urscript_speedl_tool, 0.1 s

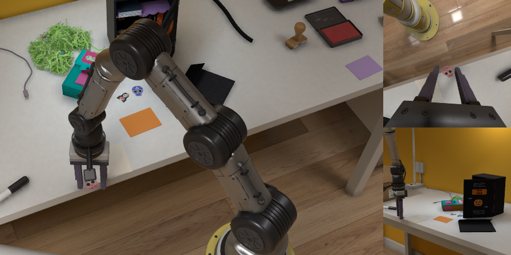R -126 1219 805, 0 100 0, -100 0 -3, 40. Camera 1238, 6 78 63, 100 -8 0

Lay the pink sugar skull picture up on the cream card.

speedl(in_tool([0.007, 0.000, 0.008, -0.01, 0.00, -1.28]), a=5)
rq_move(128)
